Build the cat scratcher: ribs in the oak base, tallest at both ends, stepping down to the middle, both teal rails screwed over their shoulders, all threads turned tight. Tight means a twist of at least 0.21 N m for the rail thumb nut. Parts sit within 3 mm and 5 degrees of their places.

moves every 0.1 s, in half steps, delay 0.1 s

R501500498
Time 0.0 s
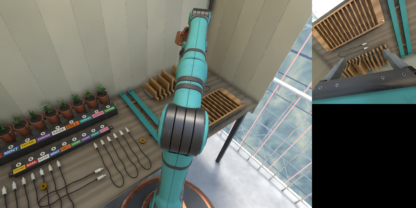C545 R548635451500600500407500463110

E508511
E525536
E547566
E563588
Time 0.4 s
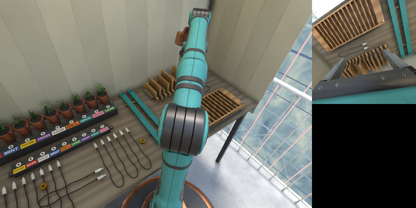C545 R548635451500600500407500463110

E564589
E548567
hold
hold
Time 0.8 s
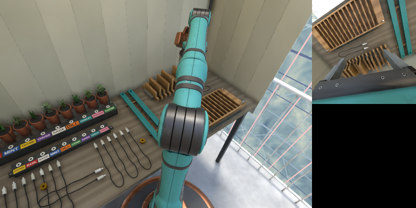C545 R548635451500600500407500463110

hold
hold
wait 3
E488490
E462469
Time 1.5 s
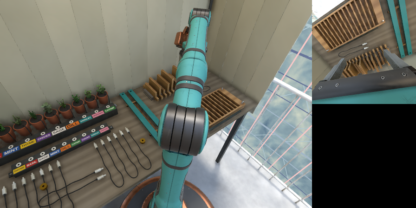C545 R548635451500600500407500463110

E429443
E405423
E399419
E415432
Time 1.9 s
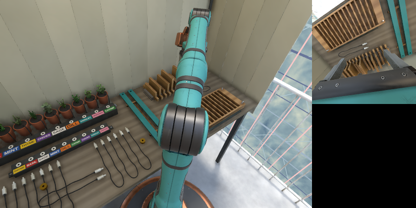C545 R548635451500600500407500463110

hold
hold
hold
hold
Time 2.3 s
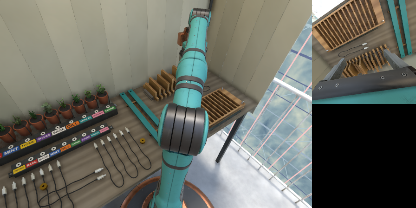C545 R548635451500600500407500463110

hold
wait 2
B499499500
B495493500
B489483500
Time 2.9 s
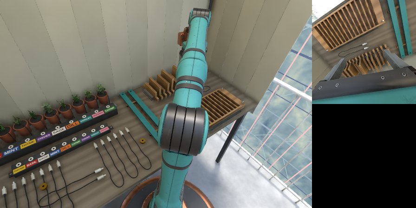C545 R549635451500600500407500463110

R501500496 B481472500
B474463500
B469455500
B465449500
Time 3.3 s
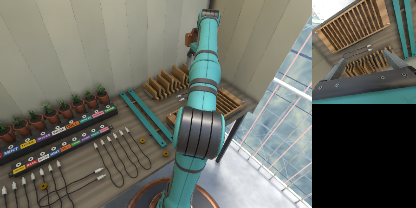C545 R560635448500600500407500463110

B463445500
B462444500
B463446500
B465450500
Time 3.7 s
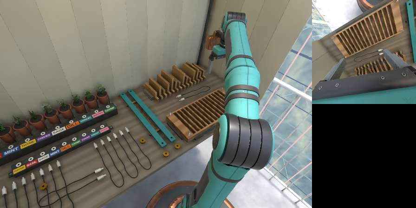C545 R587635442500600500407500463110

B469455500
B474462500
B481472500
B488483500
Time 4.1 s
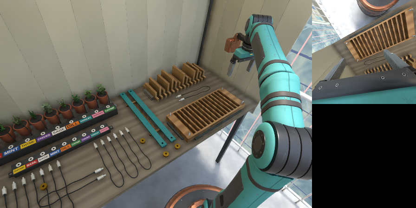C545 R609635437500600500407500463110

hold
hold
hold
hold
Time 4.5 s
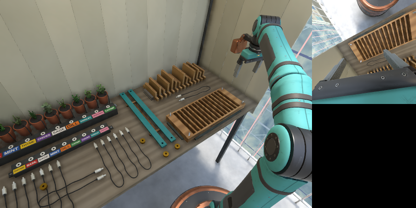C545 R614635435500600500407500463110

R498500499500500500460
R491504505500500500460
R478508517500498500460
R458516535500496500460
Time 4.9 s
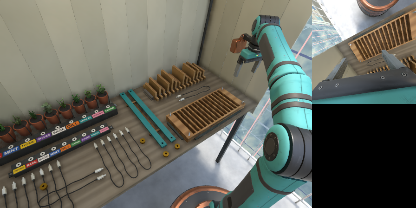C545 R613635436500600500407500463089

R437522555500494500460
R422528570500492500469
R414532577502490501500
R410534581502490501500
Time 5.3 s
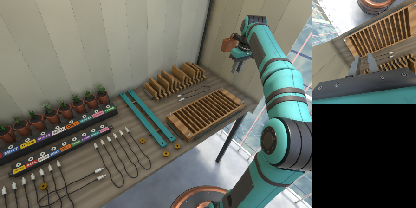C545 R604638445500600499408500460019

R409532580502492501500
R409534581500492500500
R408532580500492500500
R408534581500490500500
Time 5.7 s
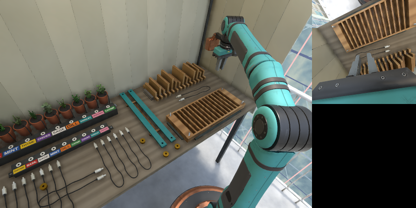C545 R588644460501600500411500455019

R408532581502490501500
R411534581501492503500
R411536581501492503500
R412540581502492501500
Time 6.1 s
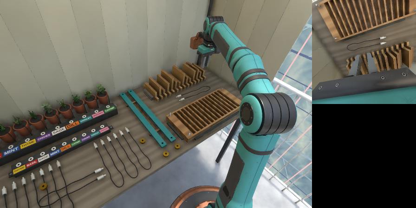C545 R571650475501600500414500450019

R412544578502490501500
R415552574502492501500
R420560570500492500500
R435572555500494500500
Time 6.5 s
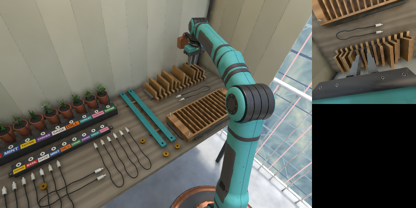C545 R555658489500600500416500445019

R454578539
R478578519502498501500
R493572507
R498554499
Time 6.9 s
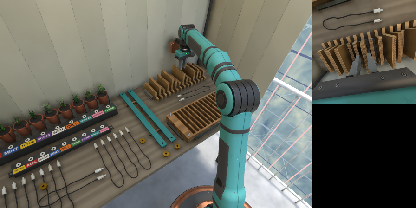C545 R545672498501600500418500443019

R501536498
R500518497
hold
hold
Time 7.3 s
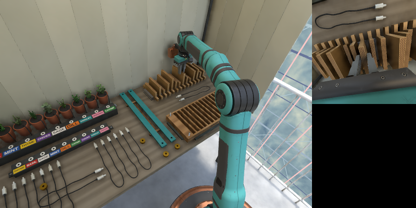C545 R545680498500600500418500443019

hold
R501500498
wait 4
R501500498500500500492
hold
hold
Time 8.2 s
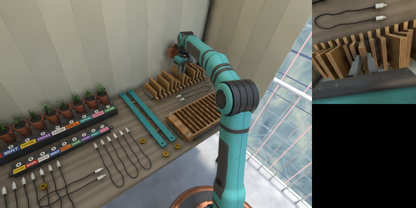C545 R545680498500600500418500443014

R500500497
R500492497500500500497
R500480497500500500497
R501452498500500500497
R501422498500500500497
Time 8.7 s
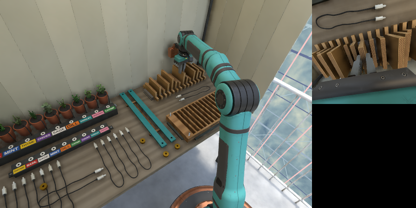C545 R545678498500600500418500443014

R503400495
R507396493
R528408481
R558428465
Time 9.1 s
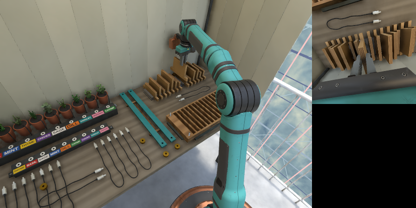C545 R546661497500600500418500443013

R587450449
R602472437
R610488433
R611496431
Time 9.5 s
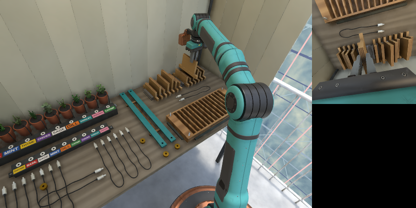C545 R559652490500600500418500443013

R613500430
R613502430
R614504431
R613504433
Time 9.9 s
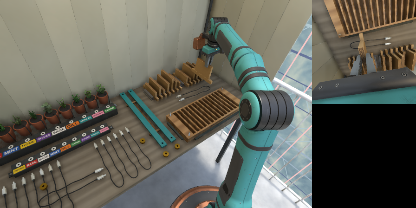C545 R582652476500600500418500443013

R613504433
R611504431
R611508431
R611518431
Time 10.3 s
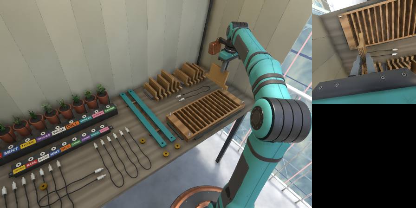C545 R603653464500600500418500443013

R600534438
R582554450
R553568466
R527576482
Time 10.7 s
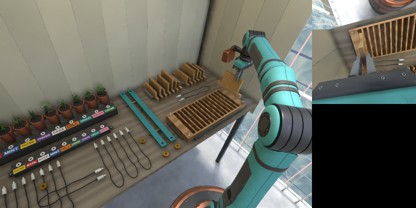C545 R620660454500600500418500443013

R507566493500500500500
R501548498
R500528497
hold
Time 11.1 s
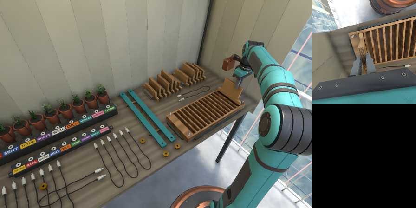C545 R622670453500600500418500443013

hold
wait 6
R498502499
R500506500
R500510500
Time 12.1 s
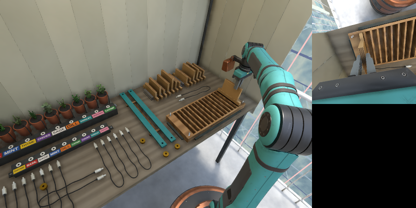C545 R622672453500600500418500443013

R500516500
R498522499
R498528499
R500528497
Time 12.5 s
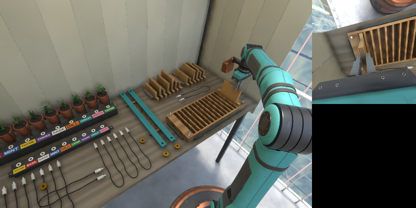C545 R622675453500600500418500443013

R500524497
R500514497
hold
hold
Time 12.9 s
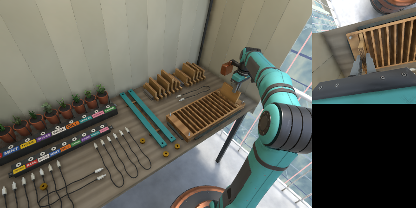C545 R622679453500600500418500443014

R500502497500500500510
R500502497500500500506
hold
hold
hold
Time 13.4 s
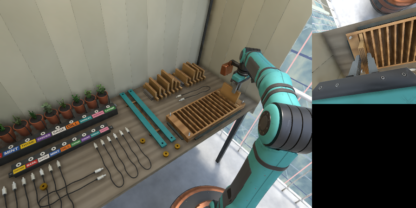C545 R622679453500600500418500443020

hold
R500492500
R500480500
R498458499
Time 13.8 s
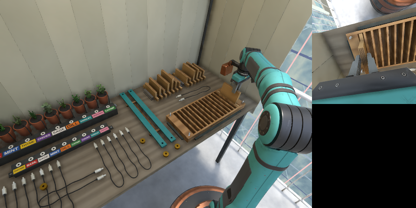C545 R622679453500600500418500443020

R493436500
R472424505
R443426516
R411442526
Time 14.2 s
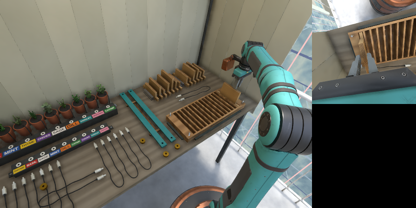C545 R621671454500600500418500443020

R392460532
R383478535
R379486537
R379490537
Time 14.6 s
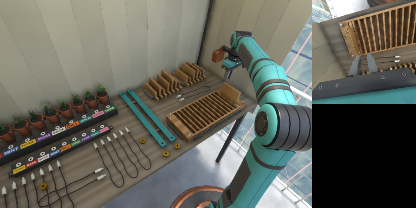C545 R603660459500600500418500443020

R377492536
R377494536
R377496536
R379494537
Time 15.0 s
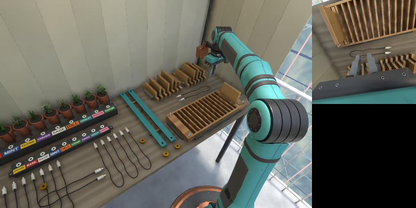C545 R581659466500600500418500443020

R379494537
R379494537
R377496536
R379498537
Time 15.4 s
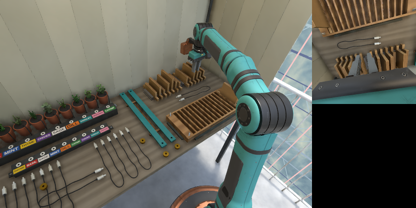C545 R561658473500600500418500443020

R379502537
R386514535
R395530532
R420552524
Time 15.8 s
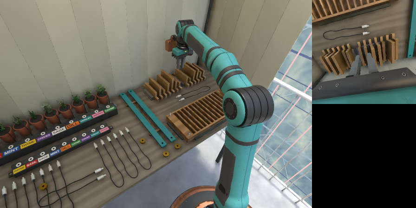C545 R539657480500600500418500443020

R449574513
R478584504
R493582500
R500566500
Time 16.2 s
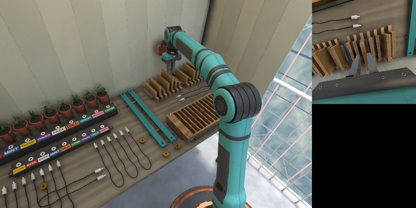C545 R525669484500600500418500443020

R501548498
R501526498
hold
hold
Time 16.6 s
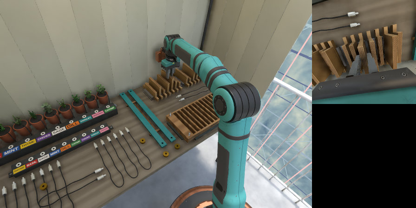C545 R525679484500600500418500443020

R501500498
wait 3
R501500498500500500492
hold
hold
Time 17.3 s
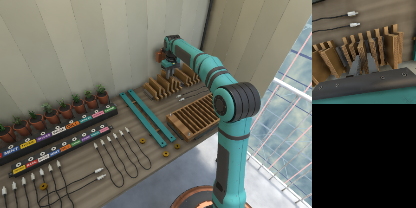C545 R525679484500600500418500443016

R501500498500500500497
hold
R501500498500500500497
R500498497501500498497
R500486497501500498497
R500468497
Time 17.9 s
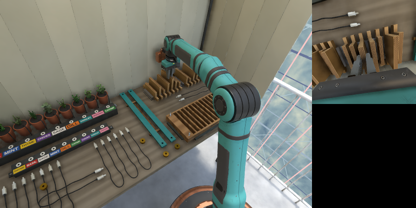C545 R525679484500600500418500443013

R500436500
R501408498
R502394494
R504398483
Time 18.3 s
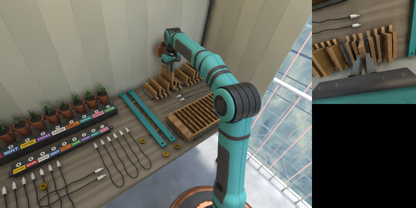C545 R525667484501600500418500443013

R512418455
R519440423
R528470393
R531492378
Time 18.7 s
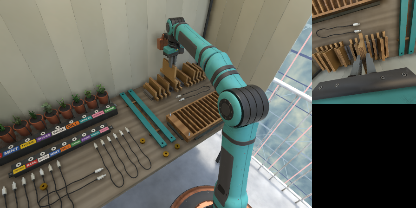C545 R528653475500600500418500443013

R533508372
R533514369
R534518370
R534518370
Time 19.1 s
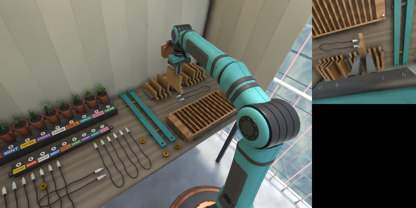C545 R533654452500600500418501443013

R534518370
R532518371
R532520371
R533524372
